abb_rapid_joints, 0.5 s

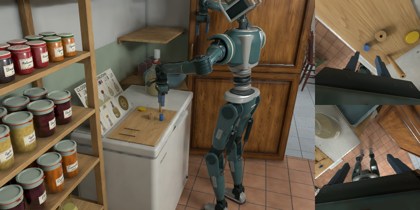R joints 124 34 -92 98 -59 102 -112, 398 -121 444, 0 0 -100, 0 -100 0, 110. L joints 94 112 -111 118 80 -75 65, 240 504 125, 0 0 -100, 84 -54 0, 47. Torso joints 502. Base. Camera -842 1729 817, 62 -68 -40, -74 -67 0
T_ROB_R: MoveAbsJ [124.3,33.5,-91.9,98.4,-58.8,102.2,-112.2], vmax, fine, tool0;
T_ROB_R: g_MoveTo 110.0;
T_ROB_L: MoveAbsJ [94.2,112.0,-111.5,118.0,80.3,-75.4,65.1], vmax, fine, tool0;
T_ROB_L: g_MoveTo 46.7;
Set_torso [501.8];
Set_base [0.0,0.0,0.0];

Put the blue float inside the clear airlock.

T_ROB_L: MoveAbsJ [92.3,110.8,-115.1,116.2,78.6,-70.1,65.2], vmax, fine, tool0;
